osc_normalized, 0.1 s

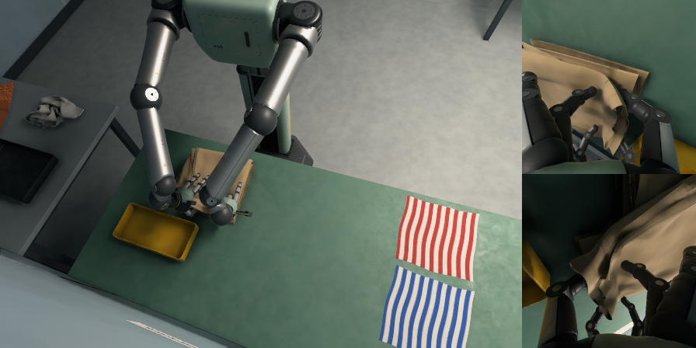R 567 -74 57, -41 20 -89, -91 0 42, 32, tips 0 -24 144, 23 101 130, 0 26 147, -23 101 131. L 565 54 55, -42 -20 -89, 91 0 -42, 29, tips 0 21 143, 23 -99 132, 0 -26 147, -23 -101 131. Base. Camera 983 436 1280, -43 -22 -88, -28 95 -10

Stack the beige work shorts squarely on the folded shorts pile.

[0.000, 0.000, 0.000, 0.000, 0.000, 0.000, 0.33, 0.000, -0.008, 0.000, 0.000, 0.000, 0.000, 0.000, 0.000, 0.000, 0.000, 0.000, 0.000, -0.002, 0.002, 0.002, 0.000, 0.000, 0.000, 0.32, 0.000, 0.012, 0.000, 0.000, 0.000, 0.000, 0.000, 0.009, 0.001, 0.000, 0.000, 0.000, 0.000, 0.000, 0.000]
